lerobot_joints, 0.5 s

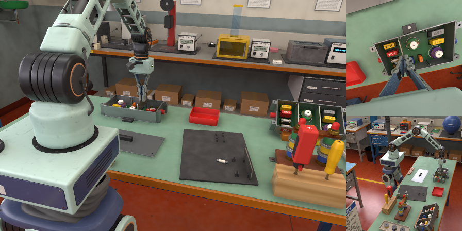R joints -5 50 -5 80 5 49 -1, 615 25 91, 0 0 -100, 0 100 0, 2. Torso joints 445. Base. Camera -426 -371 555, 87 20 -45, 24 -97 3
{"j1.pos": -5.3, "j2.pos": 50.4, "j3.pos": -4.6, "j4.pos": 80.5, "j5.pos": 4.7, "j6.pos": 49.4, "j7.pos": -0.7, "grip.pos": 1, "t1.pos": 445.3, "forward.pos": 0.0, "left.pos": 0.0, "turn_left.pos": 0.0}

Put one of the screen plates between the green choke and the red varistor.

{"j1.pos": -5.1, "j2.pos": 53.3, "j3.pos": -4.3, "j4.pos": 80.4, "j5.pos": 4.9, "j6.pos": 46.6, "j7.pos": -0.8, "grip.pos": 0, "t1.pos": 445.4, "forward.pos": 0.2, "left.pos": 0.0, "turn_left.pos": 0.0}
